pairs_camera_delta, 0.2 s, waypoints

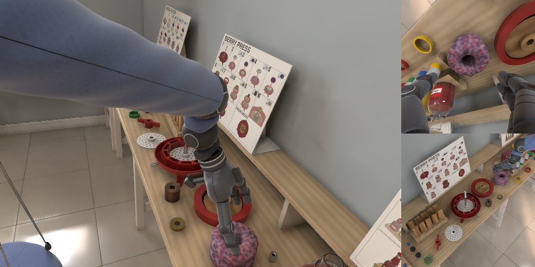R 93 215 707, 36 83 43, 22 -52 83, 132, tips 0 -78 177, 15 77 178, -15 76 178. Base. Camera 1452, 8 -86 -50

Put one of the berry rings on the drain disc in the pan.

position x=+1 y=+5 z=+4 rotation rx=-0.2 ry=+0.2 rz=-0.2 grip=-1 thumb thumb_x=+0 thumb_y=+1 thumb_z=+0 index index_x=+0 index_y=+0 index_z=+0 middle middle_x=+0 middle_y=-1 middle_z=+0 | base forward=+0 left=+1 turn_left=+0.0
